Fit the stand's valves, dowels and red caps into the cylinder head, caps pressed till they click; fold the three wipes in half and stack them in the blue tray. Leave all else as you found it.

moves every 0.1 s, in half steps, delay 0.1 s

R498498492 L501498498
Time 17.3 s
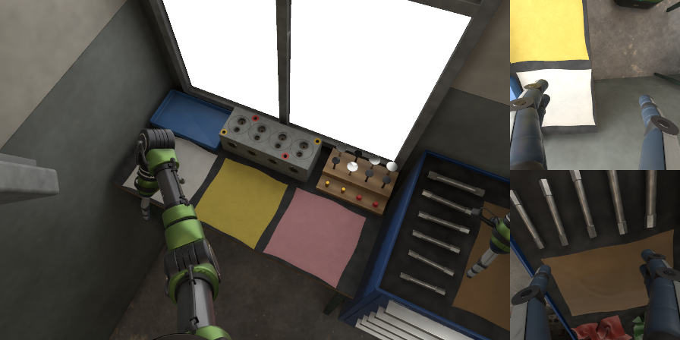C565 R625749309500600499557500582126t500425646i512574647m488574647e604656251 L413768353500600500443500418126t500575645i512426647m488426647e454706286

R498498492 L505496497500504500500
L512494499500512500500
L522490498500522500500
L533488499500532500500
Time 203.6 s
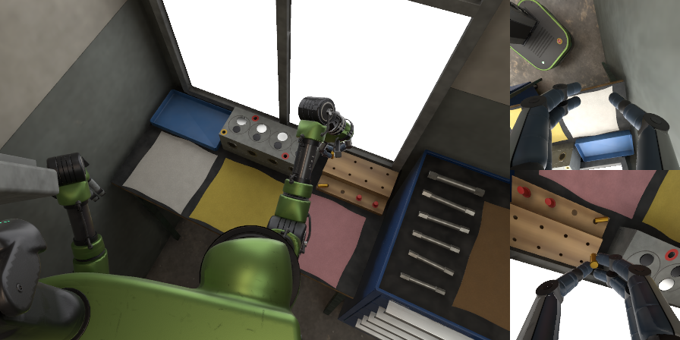C565 R539774396497600499400497496002t500488645i512510647m488504645e502746318 L360760358500600500430500571040t500529646i512472647m488472647e379758278

R462500560502496499500
R466502551
R473502538
R481502528
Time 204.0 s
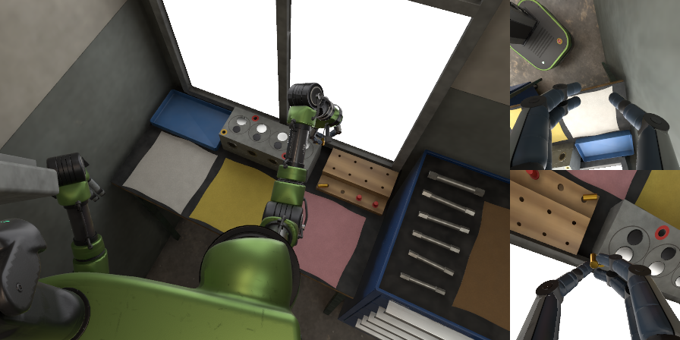C565 R533775407497600499400497493002t500488645i512510647m488504645e501742325 L360760358500600500430500571040t500529646i512472647m488472647e379758278

R488500516
hold
R498498501
hold
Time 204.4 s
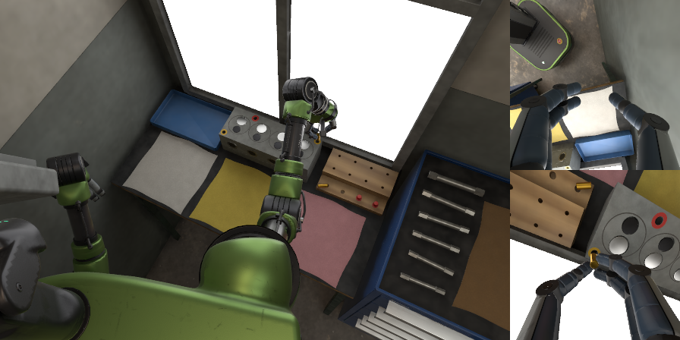C565 R531775410497600500400497493002t500488645i512510647m488504645e500741327 L360760358500600500430500571040t500529646i512472647m488472647e379758278

hold
R499502498
R499504498501500502500
R499506498
R499506498499498504500
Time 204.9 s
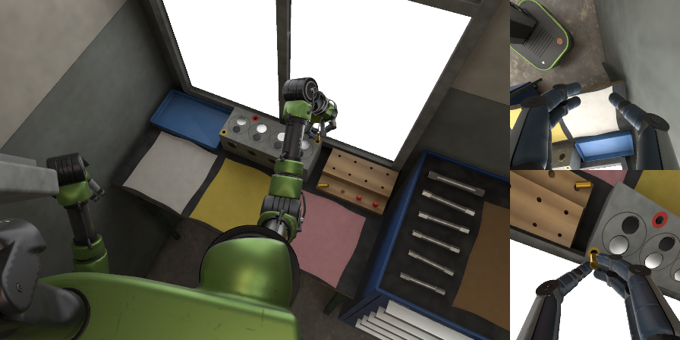C565 R531776410496600500400496493002t500488645i512510647m488504645e500741326 L360760358500600500430500571040t500529646i512472647m488472647e379758278

R499506498
R499506498
hold
hold
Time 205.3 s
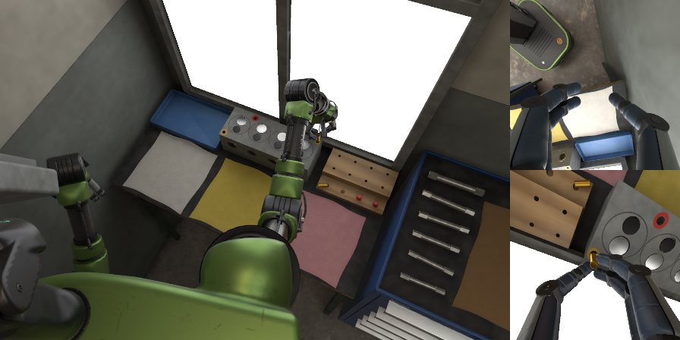C565 R531777410495600499400495493002t500488645i512510647m488504645e501741326 L361760358500600500430500571040t500529646i512472647m488472647e379758278

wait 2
R499500496
R499502496499500502500
R499504496
R499506498
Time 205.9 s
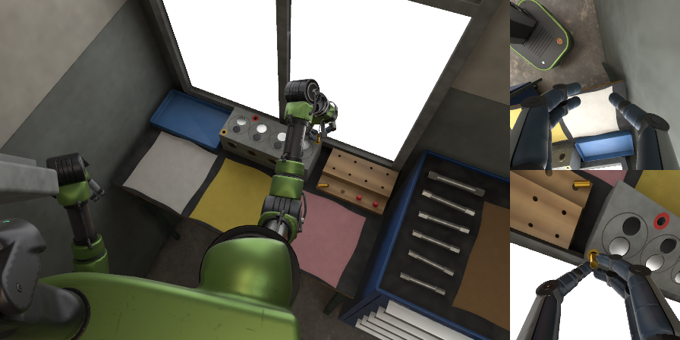C565 R531778410494600499400494493002t500488645i512510647m488504645e501741326 L360760358500600500430500571040t500529646i512472647m488472647e379758278

R499506498
R499506498
R499506498
R499506498
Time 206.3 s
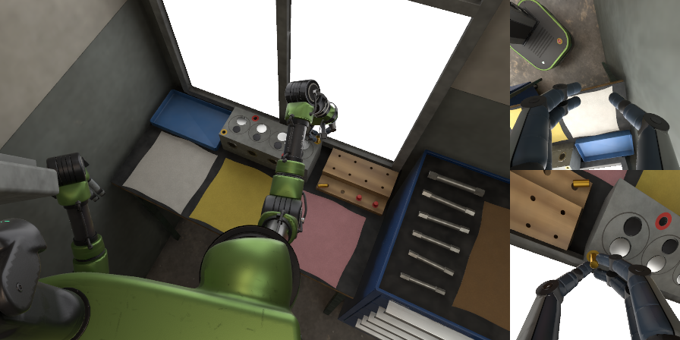C565 R531779410494600499400494493002t500488645i512510647m488504645e501741326 L360760358500600500430500571040t500529646i512472647m488472647e379758278

R499506498
R499506498
R499506498
R499506498
